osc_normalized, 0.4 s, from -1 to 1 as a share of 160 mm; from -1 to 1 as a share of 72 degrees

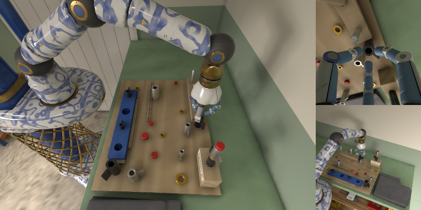R 652 -116 943, 0 0 -100, 58 -82 0, 28, tips 0 -22 147, 19 11 147, -19 11 147. Base. Camera 532 -466 1402, -6 64 -76, 100 4 -4

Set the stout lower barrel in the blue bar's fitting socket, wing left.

[0.003, 0.004, -0.048, 0.000, 0.000, 0.000, 0.52, 0.000, -0.028, 0.002, 0.016, 0.008, 0.002, -0.016, 0.005, 0.002, 0.000, 0.000, 0.000]
